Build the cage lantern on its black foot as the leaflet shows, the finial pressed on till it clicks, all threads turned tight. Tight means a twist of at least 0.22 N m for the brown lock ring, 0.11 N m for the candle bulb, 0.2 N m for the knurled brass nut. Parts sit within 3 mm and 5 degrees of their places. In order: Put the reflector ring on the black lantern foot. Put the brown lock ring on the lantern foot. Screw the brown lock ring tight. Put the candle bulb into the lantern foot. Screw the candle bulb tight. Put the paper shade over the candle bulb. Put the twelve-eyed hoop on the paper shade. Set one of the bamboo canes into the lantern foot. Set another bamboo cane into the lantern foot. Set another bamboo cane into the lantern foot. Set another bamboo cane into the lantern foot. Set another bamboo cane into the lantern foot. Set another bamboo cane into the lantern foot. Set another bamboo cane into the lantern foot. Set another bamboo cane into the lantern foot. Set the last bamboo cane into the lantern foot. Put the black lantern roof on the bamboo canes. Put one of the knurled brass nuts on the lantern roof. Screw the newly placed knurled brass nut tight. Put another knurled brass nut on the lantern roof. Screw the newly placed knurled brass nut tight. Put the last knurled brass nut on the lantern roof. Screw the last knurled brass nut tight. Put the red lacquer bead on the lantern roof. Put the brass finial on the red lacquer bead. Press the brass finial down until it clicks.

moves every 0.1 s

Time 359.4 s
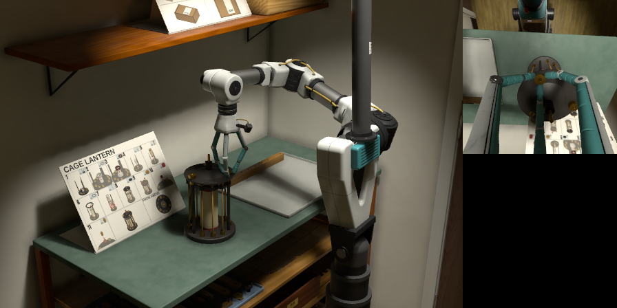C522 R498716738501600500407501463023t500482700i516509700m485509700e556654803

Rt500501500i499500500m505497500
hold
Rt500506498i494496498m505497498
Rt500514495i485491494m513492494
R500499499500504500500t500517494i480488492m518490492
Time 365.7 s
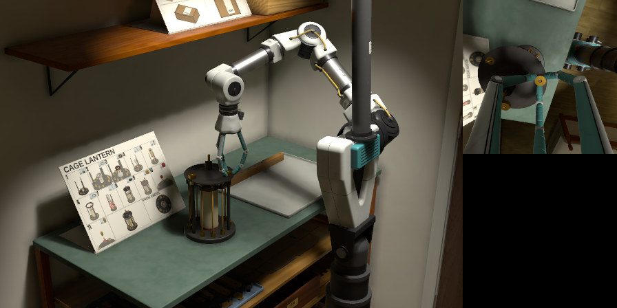C522 R498717738500600500552501415017t500486698i514507699m486507699e566621790

R501499496500508500500t502516495
R501499496500514499500t502516495
R501499496500513499500t502516495
Rt502516495
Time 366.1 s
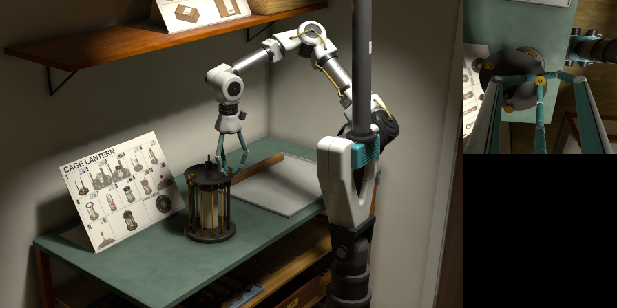C522 R498717738500600500542500409017t500486699i514506699m486509699e566620790

Rt502516495
R501499496500501500500t502516495
Rt502516495i466500488
Rt502516495m525481488
R501499495500504500500t502516495
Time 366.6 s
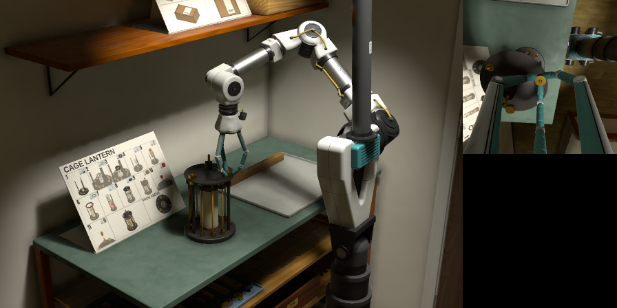C522 R498717738500600500540500408017t500486699i515506699m487509699e566619789

R501499495500512500500t501516495
R501499495500515500500t501516494
Rt501516494
Rt501516494i466501488m524479488
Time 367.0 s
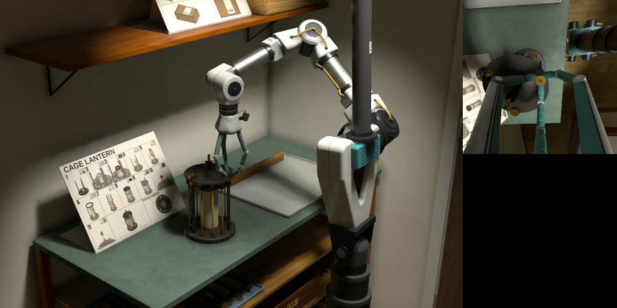C522 R498717738500600501528501404017t500486699i515504699m488510699e566618788

Rt502516494
Rt502516494m523478487
Rt502517494m523477487
R501499496500501499500t502520492i461501485m529474483
R501499496500506499500t502522491i458500483m532472481
R501499496500511499500t502523491i457500482m532471481
